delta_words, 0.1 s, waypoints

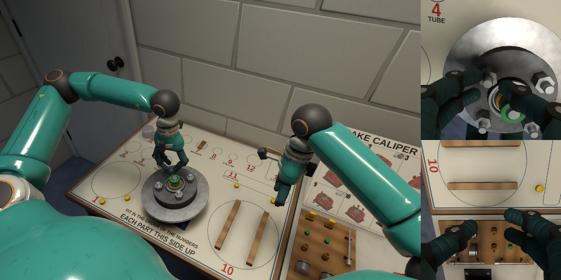R 203 498 346, 0 100 -1, 40 1 92, 28, tips 0 -23 145, 12 22 147, -12 22 146. L -98 563 491, 0 100 0, 93 0 -37, 18, tips 0 17 144, 12 -17 146, -12 -18 146. Base. Camera 710, 3 67 74, 100 -5 0

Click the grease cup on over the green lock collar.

R away 1 tipright 1 close 1t500500500i500500500m500499500 L right 2 up 14 near 9 ccw 6 open 2t500503500i500497501m500499500 B500500500
